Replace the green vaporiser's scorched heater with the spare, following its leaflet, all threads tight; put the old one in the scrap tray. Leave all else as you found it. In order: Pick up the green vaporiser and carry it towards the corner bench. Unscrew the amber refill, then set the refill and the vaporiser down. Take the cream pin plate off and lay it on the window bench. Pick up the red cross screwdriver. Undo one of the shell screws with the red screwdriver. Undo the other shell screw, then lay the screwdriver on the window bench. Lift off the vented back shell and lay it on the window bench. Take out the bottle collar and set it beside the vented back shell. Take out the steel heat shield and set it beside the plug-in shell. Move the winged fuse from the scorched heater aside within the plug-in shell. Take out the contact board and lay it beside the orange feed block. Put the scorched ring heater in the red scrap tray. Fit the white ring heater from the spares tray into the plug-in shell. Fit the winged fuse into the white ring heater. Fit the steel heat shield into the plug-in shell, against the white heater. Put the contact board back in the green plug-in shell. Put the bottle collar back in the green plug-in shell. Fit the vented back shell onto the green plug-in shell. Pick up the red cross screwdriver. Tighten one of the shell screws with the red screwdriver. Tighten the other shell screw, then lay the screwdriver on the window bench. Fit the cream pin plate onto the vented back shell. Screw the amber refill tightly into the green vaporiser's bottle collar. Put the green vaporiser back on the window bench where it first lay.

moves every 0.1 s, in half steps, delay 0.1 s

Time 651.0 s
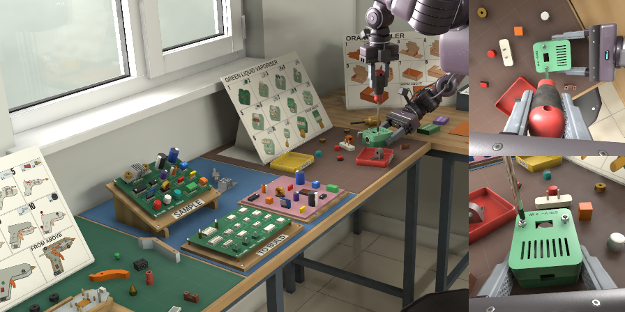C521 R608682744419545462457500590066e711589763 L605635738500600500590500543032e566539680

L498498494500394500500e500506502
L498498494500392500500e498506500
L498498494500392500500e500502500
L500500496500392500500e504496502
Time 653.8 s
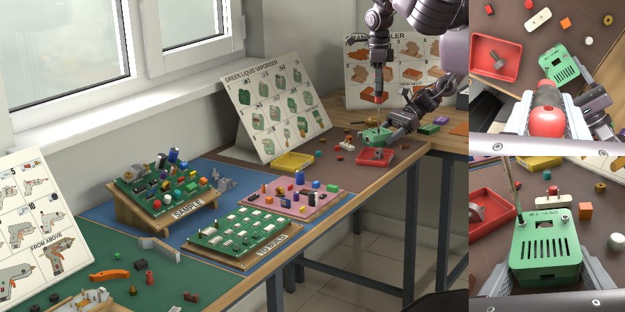C521 R608682744419545462457500590066e711589763 L605637737500600499534500594032e573528680

L500502500502600500500e532476506
L500502500502600500500
L502502500502602502500e518492505
L502502500502602502500e508504507
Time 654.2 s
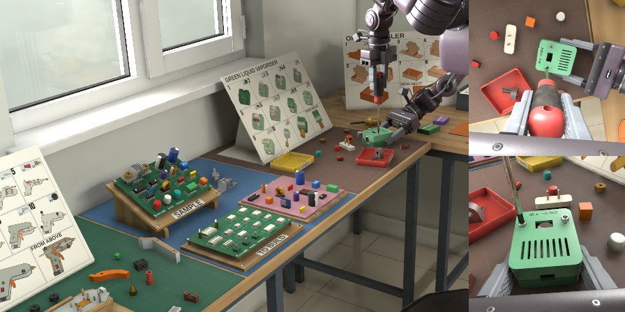C521 R608682744419545462457500591066e711589763 L605637738500600499594500535032e580522681

L500502500502600500500e506504504
L500502498502600500500e502504504
L502502498502600500500e500508504
L500502498502600500500e504504504
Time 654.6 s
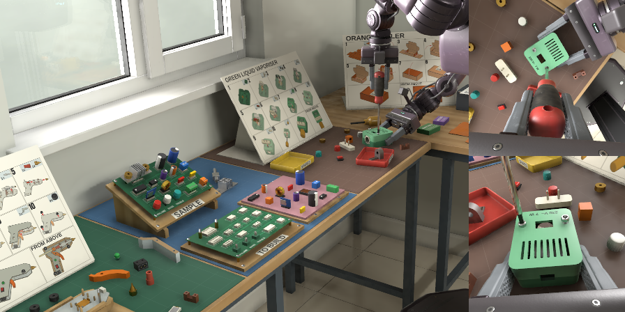C521 R608682744419545462457500591066e711589763 L606637738500600499592500460032e580522681

L500502498502600500500e504502504
L500502498502600500500e500506504
L500502498502600500500e504504504
L500502498502602500500e504502504
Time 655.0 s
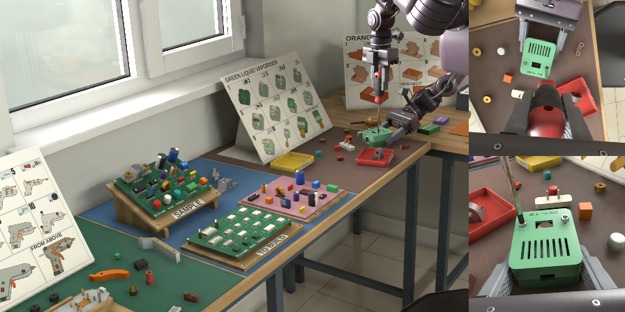C521 R608682744419545462458500591066e711589763 L606637737500600499538499407032e581522681

L500502496502602500500e500506504
L500502496502600500500
L500502496502600500500
L500502498502594500500
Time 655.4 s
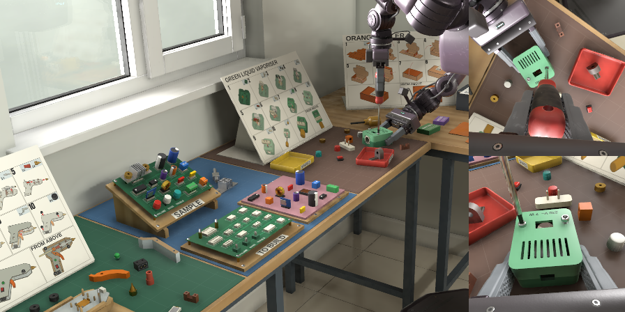C521 R608682744419545462458500591066e711589763 L606637737500600499462499407032e583519681

L500502498502558500500
L500502498502520500500
hold
hold
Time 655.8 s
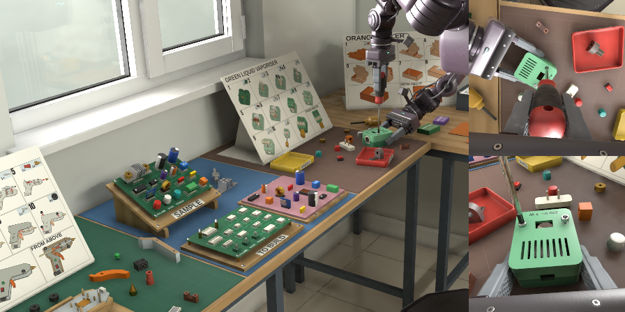C521 R608682744419545462458500591066e711589763 L606637737500600499440499420032e585518680

L500494500
L500488500502492500500
L500488500502454500500
L500494498500412500500
L500498500500396500500
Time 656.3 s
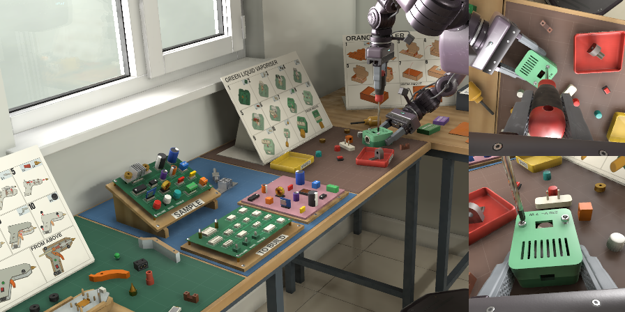C521 R608682744419545462457500590066e711589763 L606636737500600500461500408032e582519680

L500498502500394500500
L500498500500392500500
L500498500502392500500
L498500498502392500500
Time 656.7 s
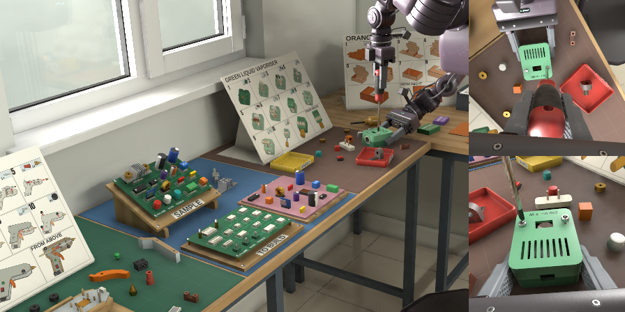C521 R608682744419545462457500590066e711589763 L606635738500600500542500409032e575526680

L498500498500392500500
L498498498500392500500
L498498498500394502500
L496498498500394502500
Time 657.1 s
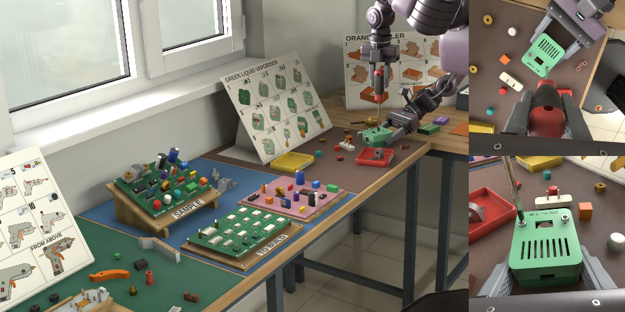C521 R608682744419545462457500590066e711589763 L606635738500600500592500461032e571532680

L496498496502392500500e486528501
L498498496502392500500
L498500496500392500500
L498500496500392500500e494516502
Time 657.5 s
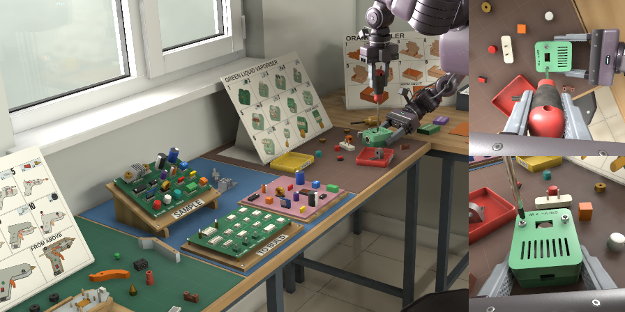C521 R608682744419545462457500590066e711589763 L605635738500600500591500541032e567538680

L498498494500392500500e498504500
L500498494500392500500e500500500
L500498494500392500500e500506502
L500498494500394502500e502502502
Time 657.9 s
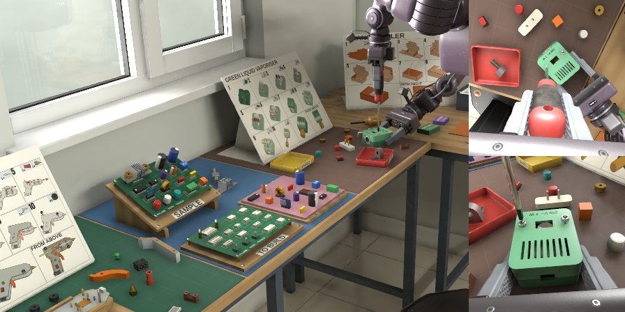C521 R608682744419545462457500590066e711589763 L605636737500600500520500598032e565540680

L500500494500394500500e502502502
L500498496502392500500e502496500
L500498496502392500500e502502502
L502498496500392500500e502502502
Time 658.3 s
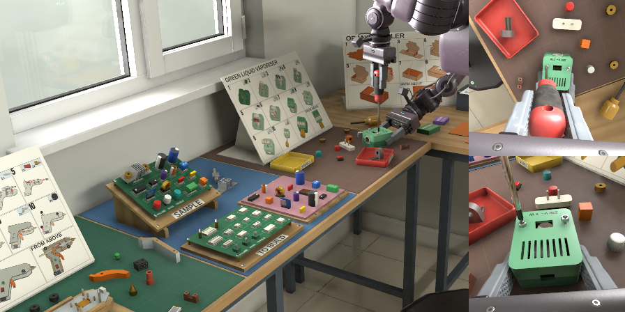C521 R608682744419545462457500590066e711589763 L605635737499600500442500581032e565540680

L502498496500400500500e504504504
L502498496500438500500
hold
L498498496500496500500
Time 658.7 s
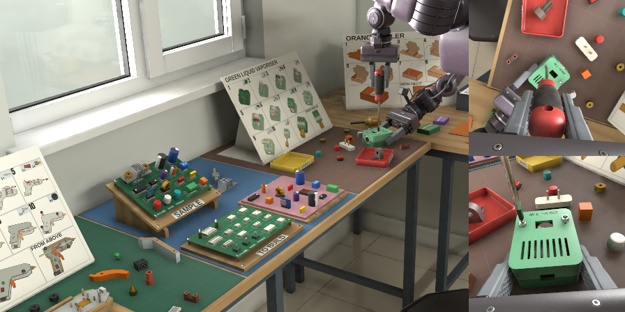C521 R608682744419545462457500590066e711589763 L605635736500600500407500536032e565541680

hold
hold
L500504498
L500508498
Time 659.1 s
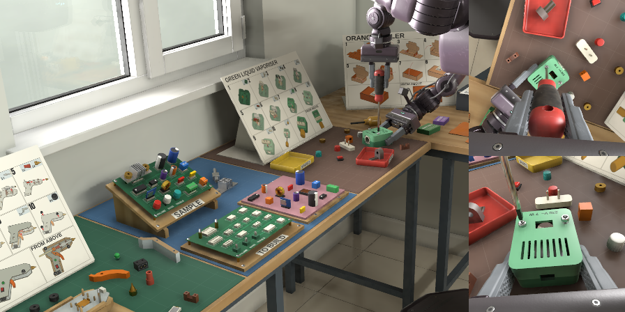C521 R608682744419545462457500590066e711589763 L605636736499600500406500535032e565541680

L500508496
L500508496500508500500
L498506498500546500500
L498506498500588498500e510480501
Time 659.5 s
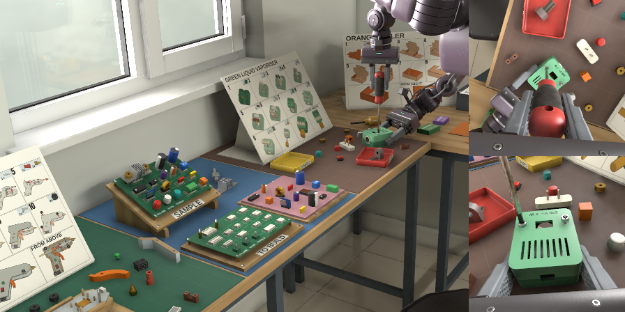C521 R608682744419545462457500590066e711589763 L605637736499600499407500537032e566542680

L496506498500606498500
L498504500500608500500
L498504500502608500500e520472504
L498504500502610500500
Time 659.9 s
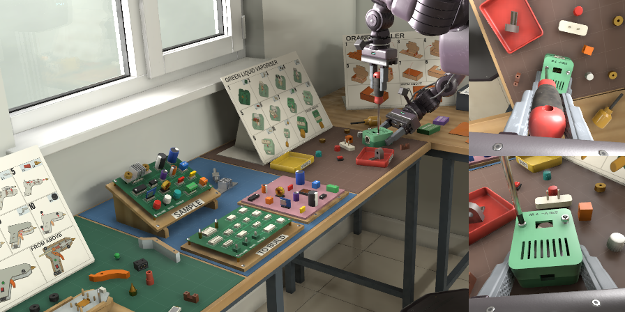C521 R608682744419545462457500590066e711589763 L605637737500600499466501594032e569534680

L498504500502608500500
L500504500502608500500
L500504500502610500500e530472506
L500504500502610500500
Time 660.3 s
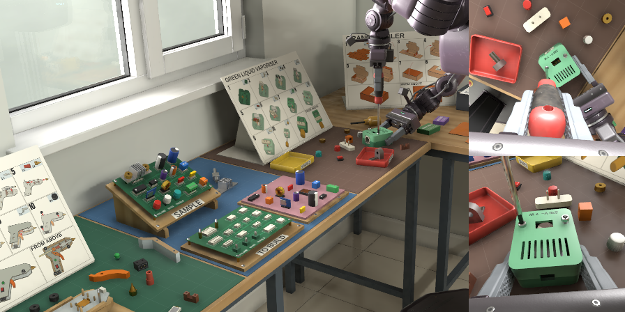C521 R608682744419545462457500591066e711589763 L605637737500600499537501593032e572530680

L500504500502610500500
L502504500502608502500
L502504500502608502500
L500504500502608500500e512496505
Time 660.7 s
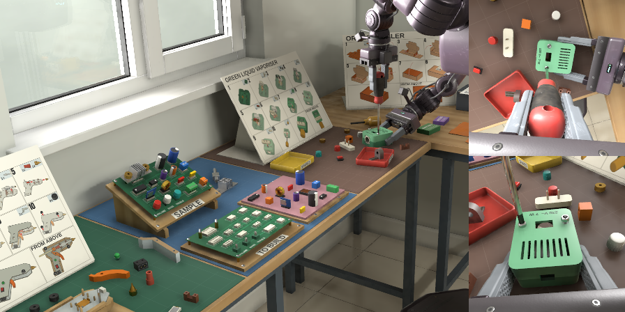C521 R608682744419545462458500591066e711589763 L605637738500600499594500535032e579523681

L500504498502610500500e500506504
L500504498502610500500e500506504
L502504498502608500500e500506504
L502504498502608500500e500504502
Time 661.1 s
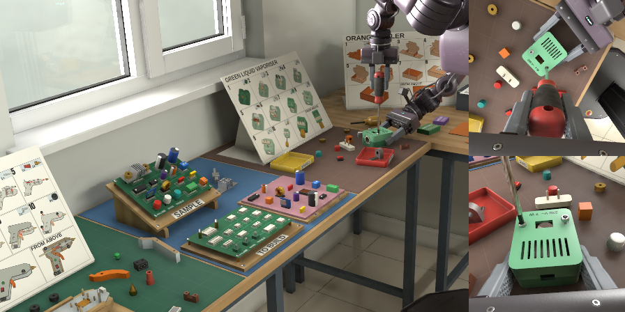C521 R608682744419545462458500591066e711589763 L606637738500600499584499446032e581522681

L502504496502610500500e500502502
L500504496502610498500e500502502
L500504496502608498500e496506502
L500504496502608500500e502502500
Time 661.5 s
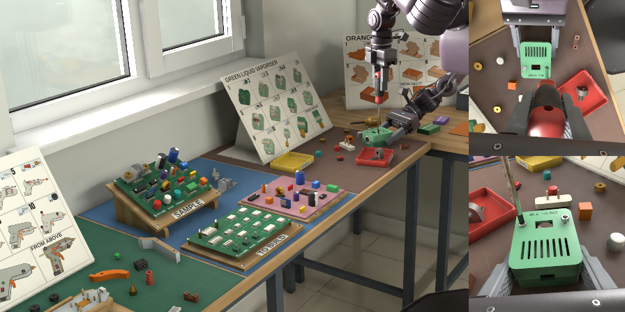C521 R608682744419545462458500591066e711589763 L606637737500600499516499401032e581522681

L500504496502610500500e504500500
L500504496502602498500
L500504498502562498500
L500504498502522500500
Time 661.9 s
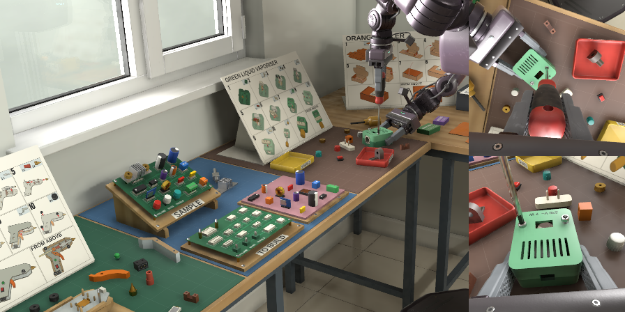C521 R608682744419545462458500591066e711589763 L606637737500600499444499417032e583520681

hold
hold
L500496498
L500490498502494500500
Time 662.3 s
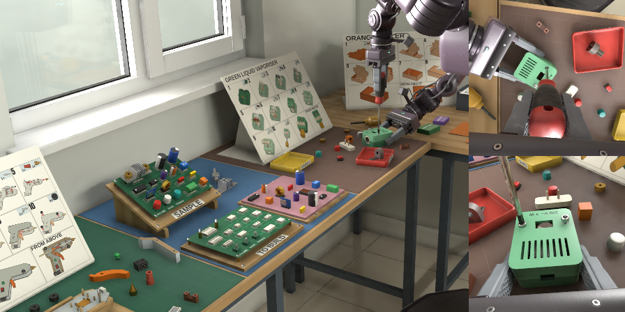C521 R608682744419545462458500591066e711589763 L606637737499600499440499420032e583520681

L500488500502458500500
L500492500502420500500
L500498498502404500500
L500500498500402500500
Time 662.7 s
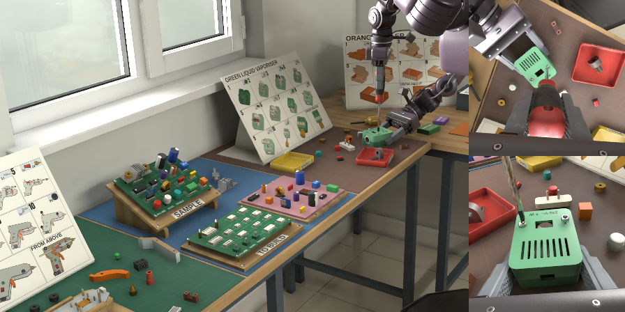C521 R608682744419545462457500590066e711589763 L606636737499600500487500401032e578523680

L500498500500402500500
L498498500502402500500
L498500498502402500500
L498498498500402500500
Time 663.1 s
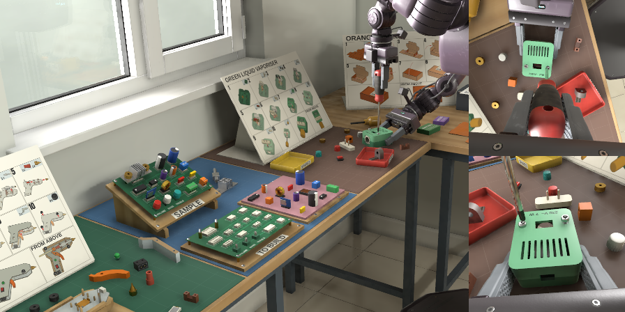C521 R608682744419545462457500590066e711589763 L606636738499600500551500414032e574528680

L498498498500402500500
L498498500502402500500e486526503
L498500498502402500500
L498500496500402500500
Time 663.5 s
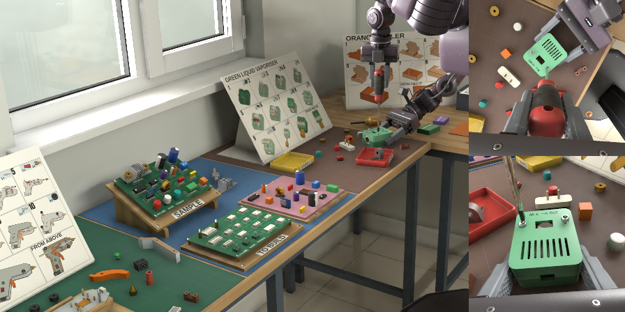C521 R608682744419545462457500590066e711589763 L606636738500600500598500483032e569535680

L498498496500402500500
L498498496500402500500
L498498496500402500500e494518502
L498498496500402500500e502502502
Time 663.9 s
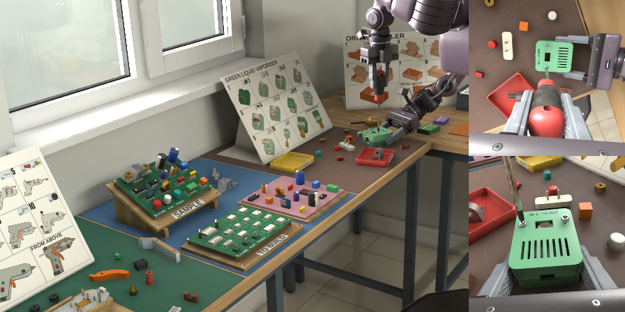C521 R608682744419545462457500590066e711589763 L605636738500600500583500555032e566541680

L498498496500402502500e504498502
L498498494500408502500e502496500
L500498496502444500500
L500500496500480500500
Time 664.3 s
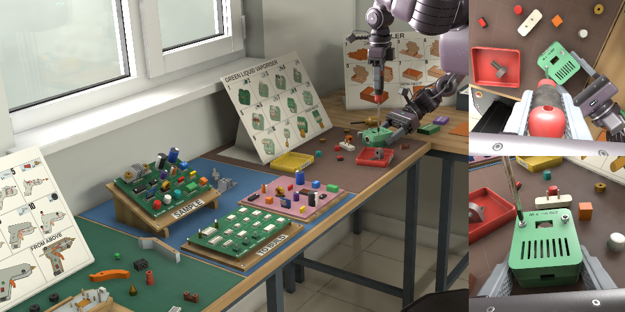C521 R608682744419545462457500590066e711589763 L605636737499600500536500593032e566540680

hold
L500498498
hold
L500500498
L502504496
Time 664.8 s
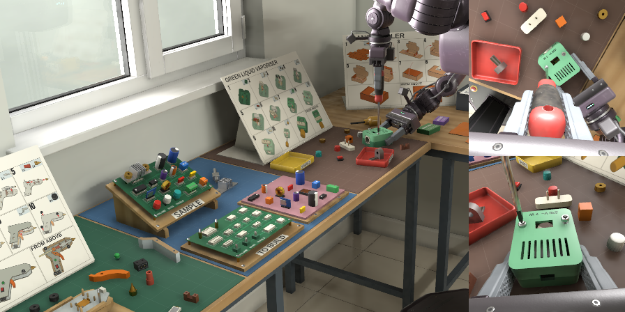C521 R608682744419545462457500590066e711589763 L605636737499600499534501594032e566541680

L502508496
L500508496502508500500
L502504498502546498500
L502504498500586498500e512478501
